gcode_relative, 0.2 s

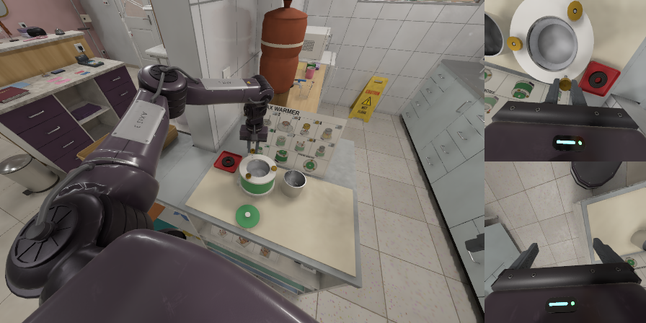R 459 -353 336, 0 0 -100, 0 100 0, 110. L 594 300 175, 0 0 -100, -43 90 0, 22. Base. Head 34 48. Camera 123 43 695, 55 37 -75, 55 -83 0

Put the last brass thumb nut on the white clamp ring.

T2 G91 G1 X0.3 Y0.2 Z-1.8 A0.0 B0.0 C0.0 S12.3
